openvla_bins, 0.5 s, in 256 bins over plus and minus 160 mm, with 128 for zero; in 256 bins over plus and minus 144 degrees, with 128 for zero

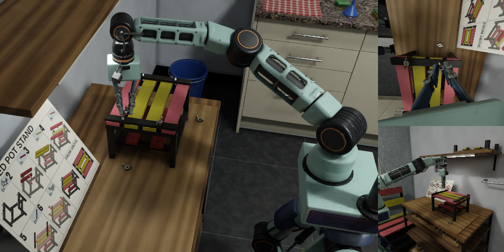R -202 -58 1347, -6 77 63, -99 5 -15, 17. Base. Camera 1064, 5 -77 -64

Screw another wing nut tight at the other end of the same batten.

120 130 131 128 128 128 15 128 128 128
